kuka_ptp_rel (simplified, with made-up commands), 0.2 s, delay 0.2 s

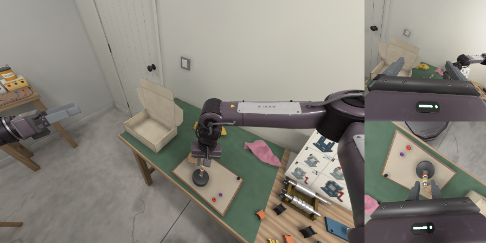R joints 97 29 -109 101 -74 3 166, 459 -102 984, 0 0 -100, 9 100 0, 28. L joints -8 48 44 115 -64 25 -99, 490 329 1270, 69 -72 -7, -65 -66 37, 110. Torso joints 821. Base. Camera 138 0 1537, 73 -2 -69, -3 -100 0

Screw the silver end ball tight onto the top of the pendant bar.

R: PTP_REL {A1 0.73, A2 0.22, A3 0.49, A4 0.45, A5 -0.72, A6 0.64, A7 0.22}
R: GRIP(28.1)
L: PTP_REL {A1 -0.05, A2 -0.04, A3 0.04, A4 0.01, A5 -0.01, A6 0.02, A7 -0.04}
